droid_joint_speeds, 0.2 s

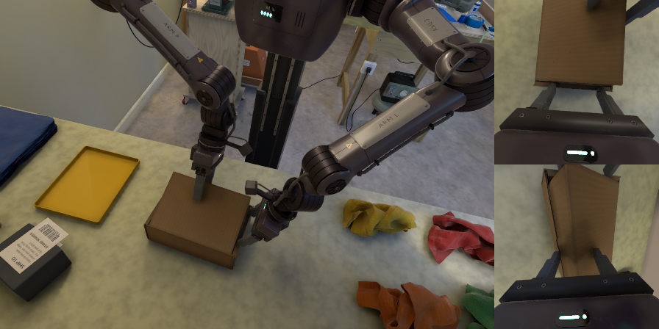R joints 90 19 -121 104 -54 -32 78, 470 -52 112, 42 2 -91, 91 5 42, 65. L joints 87 34 -124 85 -32 15 58, 511 95 87, 2 -44 -90, -100 -4 0, 80. Torso joints 853. Base. Camera 897 148 741, -66 -15 -74, -34 93 12

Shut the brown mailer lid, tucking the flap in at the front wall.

[0.00, 0.00, 0.22, -0.28, -0.27, 0.84, -0.17, 0.41, 0.00, 0.01, 0.00, 0.01, 0.00, -0.01, 0.00, 0.28, 0.000, 0.000, 0.000, 0.00]
